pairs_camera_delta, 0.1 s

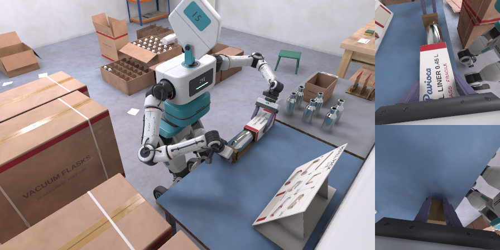R 200 173 1302, 35 44 83, -75 -40 53, 36. L 410 16 1479, -39 91 13, -75 -39 53, 80. Base. Camera 968, -2 -79 -61

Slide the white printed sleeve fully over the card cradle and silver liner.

R: rotation rx=+0.0 ry=+0.0 rz=+0.0 | L: position x=-3 y=+3 z=-3 grip=-6 | base forward=+0 left=+0 turn_left=+0.0
